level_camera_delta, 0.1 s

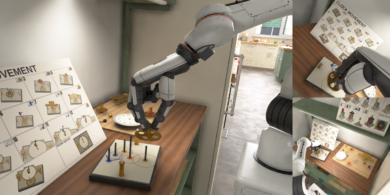R 25 251 607, 0 100 -1, -99 0 17, 4, tips 21 51 177, 34 74 178, 9 78 178, -14 58 88, -31 57 79. Camera 390, 2 29 96, 100 -7 0

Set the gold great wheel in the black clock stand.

R498518504499501499496t500504499i499498499m500498499r500500501l500500500
